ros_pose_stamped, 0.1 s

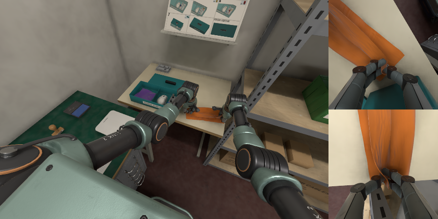R 717 -127 825, 31 0 -95, 93 18 30, 0, tips 0 -2 145, 12 4 148, -12 5 147. L 690 75 825, 21 -8 -97, -73 65 -22, 0, tips 0 5 145, 12 -2 147, -12 -6 148. Base. Head 22 50. Camera 127 28 1490, 59 24 -77, 37 -93 0
right_pose: {position: {x: 0.7166, y: -0.1266, z: 0.8251}, orientation: {x: 0.631, y: 0.760, z: 0.099, w: 0.122}}
right_gripper: {position: 0.0000}
right_thumb: {thumb_x: 0.0000, thumb_y: -0.0020, thumb_z: 0.1450}
right_index: {index_x: 0.0115, index_y: 0.0045, index_z: 0.1482}
right_middle: {middle_x: -0.0115, middle_y: 0.0050, middle_z: 0.1468}
left_pose: {position: {x: 0.6896, y: 0.0750, z: 0.8251}, orientation: {x: -0.412, y: 0.904, z: -0.084, w: 0.081}}
left_gripper: {position: 0.0000}
left_thumb: {thumb_x: 0.0000, thumb_y: 0.0050, thumb_z: 0.1454}
left_index: {index_x: 0.0115, index_y: -0.0018, index_z: 0.1472}
left_middle: {middle_x: -0.0115, middle_y: -0.0061, middle_z: 0.1481}
base: {forward: 0.0000, left: 0.0000, turn_left: 0.000}
head: {pan: 0.383, tilt: 0.872}

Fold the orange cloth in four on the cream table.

right_pose: {position: {x: 0.7128, y: -0.1287, z: 0.8215}, orientation: {x: 0.632, y: 0.760, z: 0.096, w: 0.117}}
right_thumb: {thumb_x: 0.0000, thumb_y: 0.0137, thumb_z: 0.1365}
right_index: {index_x: 0.0115, index_y: -0.0110, index_z: 0.1402}
right_middle: {middle_x: -0.0115, middle_y: -0.0077, middle_z: 0.1408}
left_pose: {position: {x: 0.6857, y: 0.0757, z: 0.8216}, orientation: {x: -0.408, y: 0.906, z: -0.081, w: 0.079}}
left_thumb: {thumb_x: 0.0000, thumb_y: -0.0119, thumb_z: 0.1363}
left_index: {index_x: 0.0115, index_y: 0.0128, index_z: 0.1395}
left_middle: {middle_x: -0.0115, middle_y: 0.0100, middle_z: 0.1404}
base: {forward: 0.0001, left: 0.0000, turn_left: 0.000}
